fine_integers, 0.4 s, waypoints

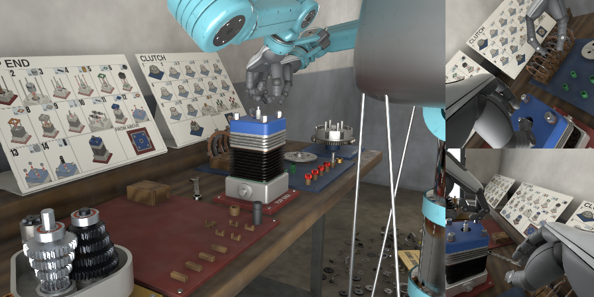R 515 -29 210, -32 39 -86, 52 84 19, 21, tips 15 29 125, 21 65 125, 4 65 125. L 407 98 217, 0 -1 -100, -100 -6 0, 12, tips 18 -28 107, 17 -66 108, 7 -44 74. Base. Camera -312 704 340, 80 -55 -23, -57 -82 -1
51532,-2940,21048,-6677,-25934,-4288,2090,1498,2875,12459,2078,6465,12496,418,6464,12503,40723,9814,21720,22839,-21478,164,1233,1785,-2763,10686,1731,-6640,10770,658,-4352,7446,0,0,0

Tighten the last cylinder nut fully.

51520,-2957,21058,-6675,-25936,-4288,2070,1553,2931,12432,2082,6472,12495,420,6484,12511,39292,6865,20306,27512,-15151,98,1240,1848,-2763,10669,1730,-6623,10771,658,-4358,7464,2,-5,-1
